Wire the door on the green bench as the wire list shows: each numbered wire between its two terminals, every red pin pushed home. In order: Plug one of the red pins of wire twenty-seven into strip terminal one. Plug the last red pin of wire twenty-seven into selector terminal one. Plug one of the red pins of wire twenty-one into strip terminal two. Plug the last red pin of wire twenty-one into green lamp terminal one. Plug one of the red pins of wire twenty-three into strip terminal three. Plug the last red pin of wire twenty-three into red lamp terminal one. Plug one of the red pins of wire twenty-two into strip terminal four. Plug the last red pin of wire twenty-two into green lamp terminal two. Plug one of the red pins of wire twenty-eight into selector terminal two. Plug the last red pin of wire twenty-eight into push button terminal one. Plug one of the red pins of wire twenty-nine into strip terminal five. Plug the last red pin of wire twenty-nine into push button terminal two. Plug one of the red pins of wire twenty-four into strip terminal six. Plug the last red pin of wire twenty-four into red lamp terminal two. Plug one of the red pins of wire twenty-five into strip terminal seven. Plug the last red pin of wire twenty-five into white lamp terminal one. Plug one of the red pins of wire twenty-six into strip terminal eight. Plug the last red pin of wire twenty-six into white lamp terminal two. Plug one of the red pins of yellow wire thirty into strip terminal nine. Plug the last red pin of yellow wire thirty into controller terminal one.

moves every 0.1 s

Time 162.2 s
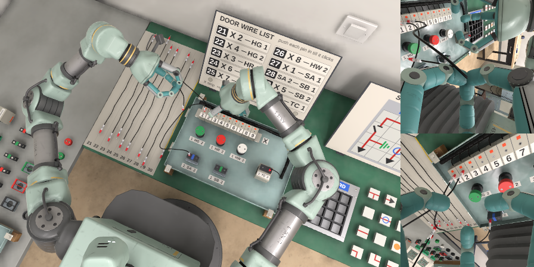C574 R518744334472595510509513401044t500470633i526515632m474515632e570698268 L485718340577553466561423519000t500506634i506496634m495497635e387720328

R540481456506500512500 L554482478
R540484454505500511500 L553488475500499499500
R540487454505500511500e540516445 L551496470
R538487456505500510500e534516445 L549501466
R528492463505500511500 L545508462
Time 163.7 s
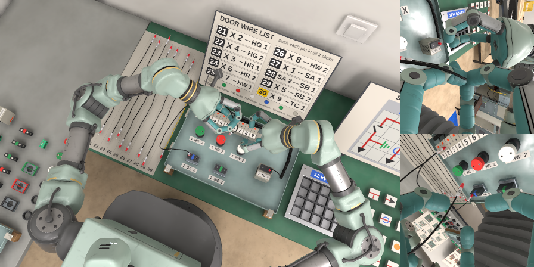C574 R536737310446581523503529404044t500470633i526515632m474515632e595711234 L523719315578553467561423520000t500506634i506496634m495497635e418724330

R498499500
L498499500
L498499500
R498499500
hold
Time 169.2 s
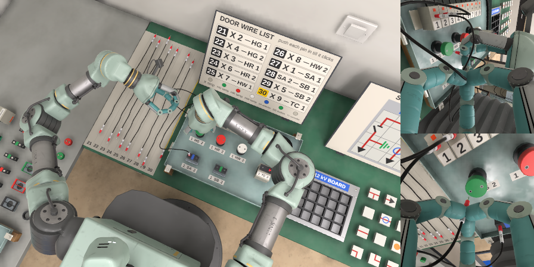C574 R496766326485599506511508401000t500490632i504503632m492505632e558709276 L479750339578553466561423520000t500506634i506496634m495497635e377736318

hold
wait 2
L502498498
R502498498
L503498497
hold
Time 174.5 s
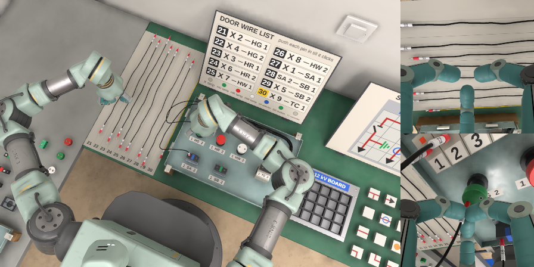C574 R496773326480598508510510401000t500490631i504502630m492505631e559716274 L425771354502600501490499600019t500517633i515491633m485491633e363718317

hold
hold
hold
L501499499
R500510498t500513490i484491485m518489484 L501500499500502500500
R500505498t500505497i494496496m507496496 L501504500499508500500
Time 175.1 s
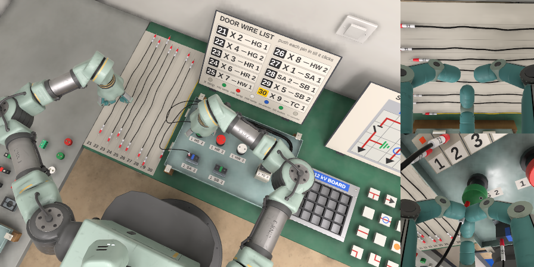C574 R496773326480598508510510401000t500489631i504502630m492505631e559716274 L425772354500600500488500599019t500517633i515491633m485491633e365718318

R500499498t500499500i501500500m500500501 L501508500499515500500
R500498499t500498500i502501500m499501500 L501511500500520500500
Rt500496500i503502500m497502500 L501512499500522500500
R500497498t500495500i504503500m496502500 L501511498500523500500
R501495497i506504501m495502500 L501511498500523500500
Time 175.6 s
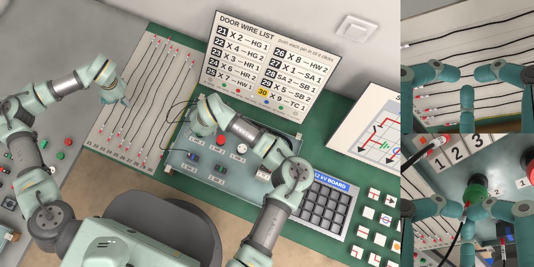C574 R496773326481598507510509401009t500485631i508504630m489507631e559715274 L425778354500600499519501598019t500517633i515491633m485491633e365719318

R502484497t500489501i513508502m489506501 L502511499501522500500
R502472498t500483503i519511503m483509502 L502512500501522500500
R502462498t500482509i524513513m479512512 L502512500500522500500
R502459498500500501500t500477514i520511513m482511513 L501512499500522500500
R503464498t500484511i515509511m486508511 L501511499500522500500
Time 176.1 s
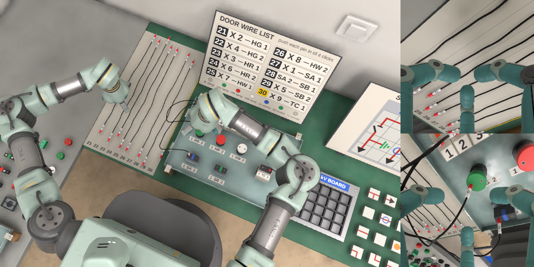C574 R497760326480598507510509401067t500458644i535520644m464521644e560708275 L426784355500600500551500586019t500517633i515491633m485491633e366720318

R503471498 L501512499500522500500
R503477497500500501500 L502511500500522500500
R503478497501500502500 L502512499500522500500
R503479497501500503500 L502513499500521500500
R503479497 L501515499500520500500
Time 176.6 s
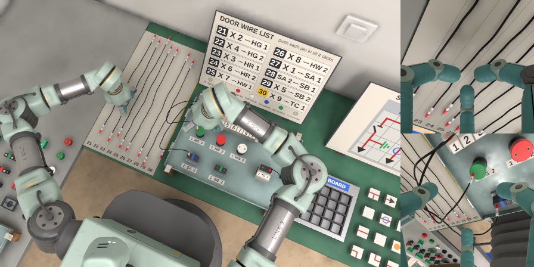C574 R498750325478597508510510401078t500453647i541524647m459523647e563701274 L426790355500600500577501564019t500517633i515491633m485491633e367721319

R502480497501500502500 L501516499500515500500
R502480498501500502500e503495498 L500516499501510499500
R503480498502500502500e503496498 L500515499
R503479498502500502500 L500514499500502500500t500495500i496502500m504502500
R503479497501500502500 L501509499t500494500
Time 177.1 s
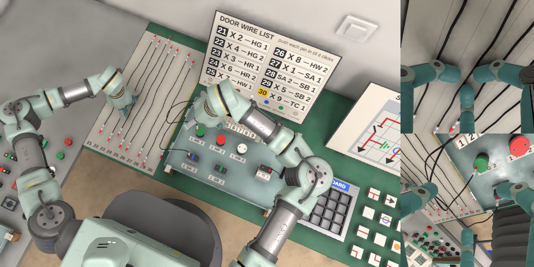C574 R499741325475596510510512401078t500453647i541524647m459523647e564698273 L426797355500600500584500554015t500515633i514492633m487492633e367724318

R503479497501500503500 Lt500494500i496503500m504503500
R503479497501500503500 Lt500496500i496503500m499500500
R503479498501500503500 Lt500496500i496502500
R503479498501500503500 Lt500496500i496502500
R503479499502500503500 Lt500496500i496502500
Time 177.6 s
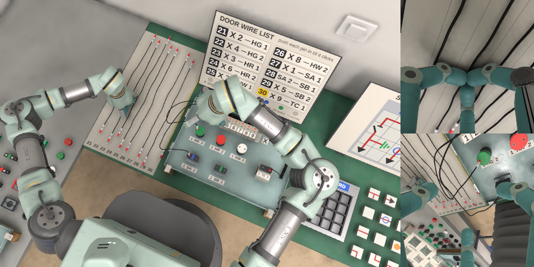C574 R500732325471595511509514401078t500453647i541524647m459523647e566694271 L426797355500600500584500554004t500507632i507495632m488493632e368725318

R503478498502500504500 Lt500496501i496502501
R503475498503500506500 Lt500496500i496503500
R504467499505500510500 Lt500495500i496503500
R504460500507500514500 L499501497500500500500t500498498i497503498m503501499
R504458502508500515500 L499502497t500496496i494504495m506503497
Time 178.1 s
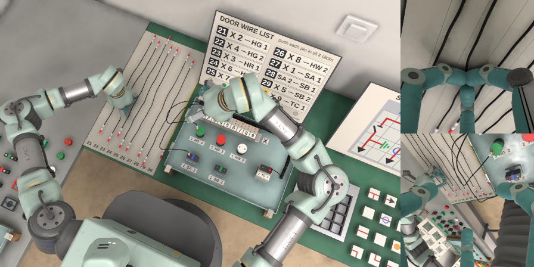C574 R501719325458589518507522403078t500453647i541524647m459523647e570692268 L427797355500600500584500554003t500506633i506495634m488493632e368724318

R503463501507500514500 L499500497t500495496i494505495
R502476500 L500492498t500495497
R501488499502500504500 L500482498
L501471500500502500500
L501463501500505500500
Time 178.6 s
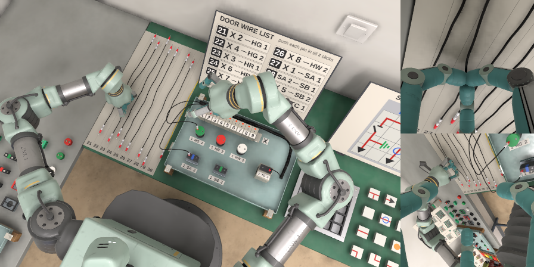C574 R501711326450584522504528404078t500453647i541524647m459523647e573692266 L426791355500600500585500553000t500505633i506495633m491495630e367722319

L502456503500508500500
L503449504500511500500
L505445505500513500500
L504443505500513500500
L504446505500513500500
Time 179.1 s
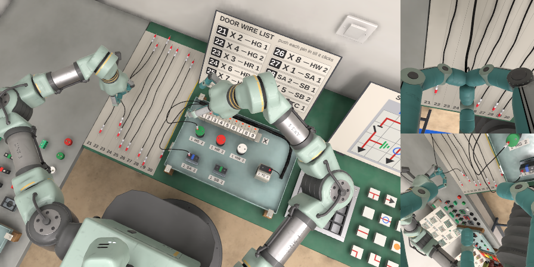C574 R501711326450584522504528404078t500453647i541524647m459523647e573692266 L428769358500600500593500537000t500505633i506495633m491495630e367711321

L503450504500512500500
L503459503500510500500
L502469502500507501500
L502481501500504501500
hold
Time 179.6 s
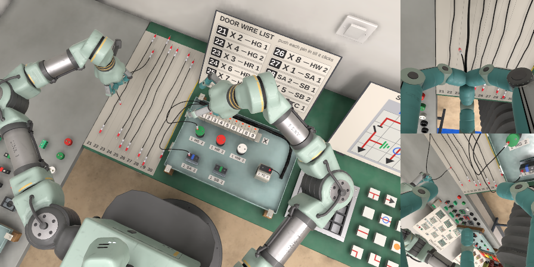C574 R501711326450584522504528404078t500453647i541524647m459523647e573692266 L429755360500600500597500526000t500505633i506495634m491495630e369701323

hold
hold
hold
hold
R501499498
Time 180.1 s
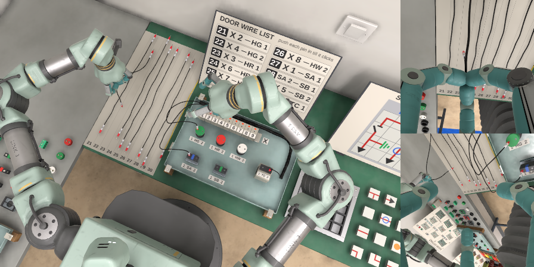C574 R501711326450584522504528404078t500453647i541524647m459523647e573692266 L429754360500600500597500526000t500505633i506495634m491495630e369701323

hold
L501492498499500498500
L502480498498500495500
L503465498497500491500
L505451497495501487500
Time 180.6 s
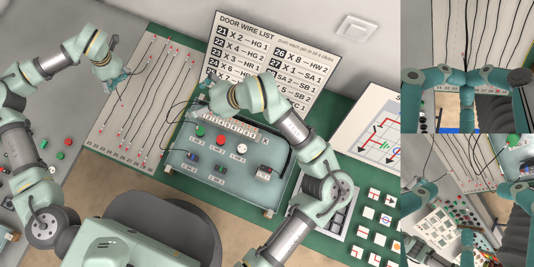C574 R501711326450584522504528404078t500453647i541524647m459523647e573692266 L429749360505600498597496526000t500505633i506495634m491495630e368699322

L507443496494501485500
L508437497493501483500e500485499
L508435497493501483500e504484501
L507435497493501482500
L508435496493501483500
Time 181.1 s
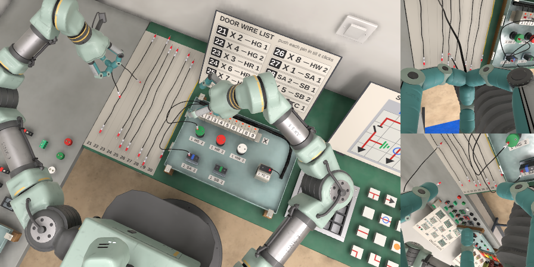C574 R501711326450584522504528404078t500453647i541524647m459523647e573693265 L433720359532594487592472526000t500505633i506495634m491495630e367692321

L509435496493501483500
L512436493493501483500
L515438490493501483500
L520441486494501483500
L526444483494501484500
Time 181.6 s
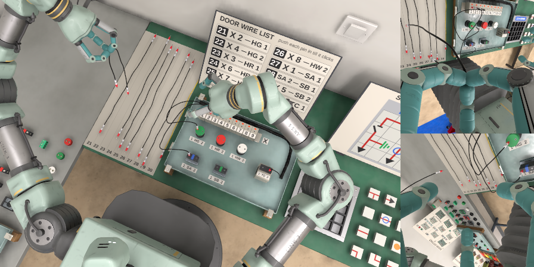C574 R501711326450584522504528404078t500453647i541524647m459523647e573692265 L440692355555581477583452528000t500505633i506495634m491495630e371684322

L531449478495501486500
L535453475495501487500
L538458471495501488500
L541463468495501489500
R499499499t500508495i493496494m507496494 L543468466496500491500
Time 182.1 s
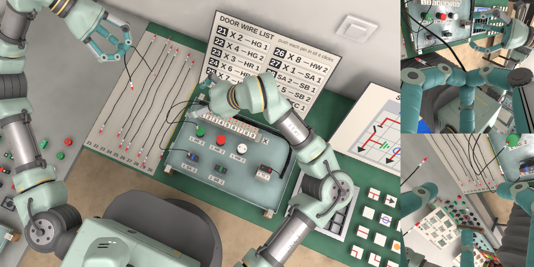C574 R501711326450584522504528404077t500453646i540524647m460523647e573692265 L456673344568567471573439531000t500505633i506495634m491495630e379681325

R497500500500500501500t500512490i490494489m510494489 L543471466497500492500e529505512
R495501501t500512489i489494487m511494487 L541474468497500492500
R494501501501500501500t500511493i497498499m503498499 L538476471497501492500
R493502501501500501500t500509498i489493497m511493497 L533479474497501493500
R493502500t500498501i497498497m503498497 L528481477498501494500
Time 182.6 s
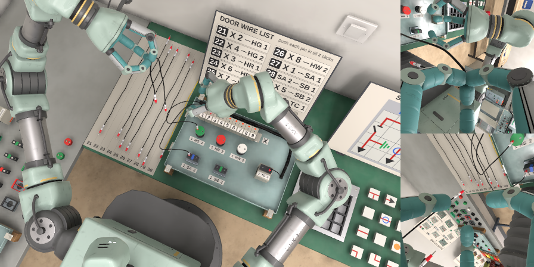C574 R499712327449583522504528404042t500472635i525515636m475514636e572693267 L474662331575558467566433534000t500505633i506495634m491495630e390682329

R493501501500500501500t500496499i499500495m501500495 L523484480498500495500
R494501501501500501500t500498497i502501498m498502498 L519487484
R494501501t500502497 L515490487499500497500
R494501501501500501500 L512492490
R494501501 L508495493499500498500
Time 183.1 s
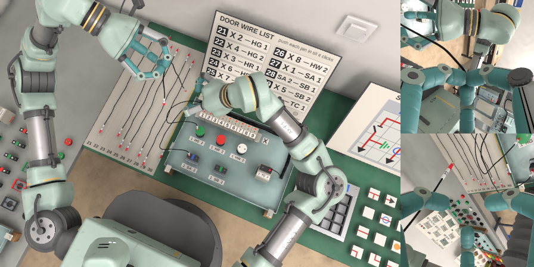C574 R496713328447582523503529404044t500469633i526515633m474515633e570695268 L481657326577554466563431535000t500505633i506495634m491495630e397682331

R494501501500500501500
R494502501500500501500
R494502501 L500498498
R495501501501500501500
hold
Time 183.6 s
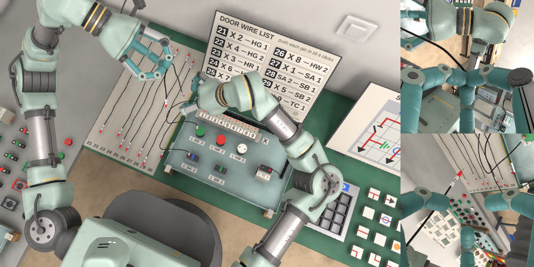C574 R493714329446581523503529404044t500470633i526515633m474515633e569696269 L481657325578553466562431536000t500505633i506495634m491495630e397682331

hold
hold
hold
hold
hold
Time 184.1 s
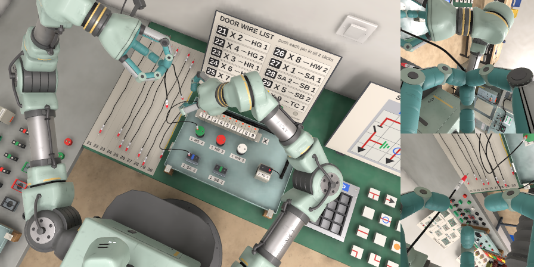C574 R493714329446581523503530405044t500470633i526515633m474515633e569696269 L482657325578553466563431536000t500505633i506495634m491495630e397682331

L500500497
hold
hold
hold
hold
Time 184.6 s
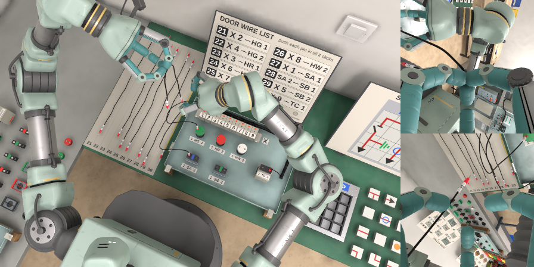C574 R493714329446581523503530405044t500470633i526515633m474515633e569696269 L481657325578553466562431536000t500505633i506495634m491495630e397682331

hold
hold
hold
hold
hold
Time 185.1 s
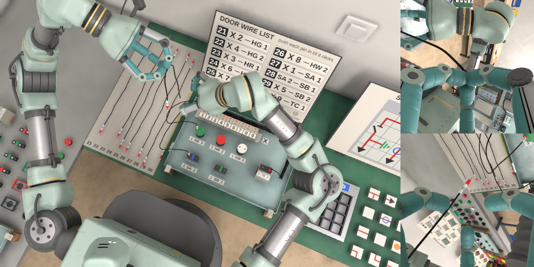C574 R493714329446581523503530405044t500470633i526515633m474515633e569696269 L481657325578553466563431536000t500505633i506495634m491495630e397682331

hold
hold
hold
hold
hold
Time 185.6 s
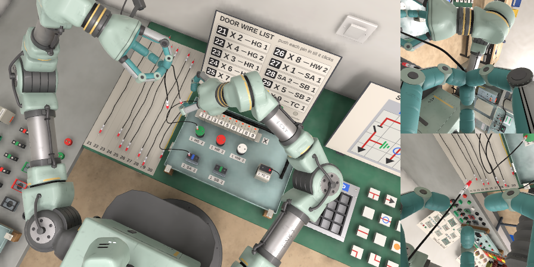C574 R493714329446581523503530405044t500470633i526515633m474515633e569696269 L481657325578553466563431536000t500505633i506495634m491495630e397682331

hold
R495507501t500503500i496498500m504497500
R489515503501500500500
R484522506502500499500t500505500
R483522507t500506498i494496496m506497496
R484520507502500499500t500502500i499499500m501500500e487518509
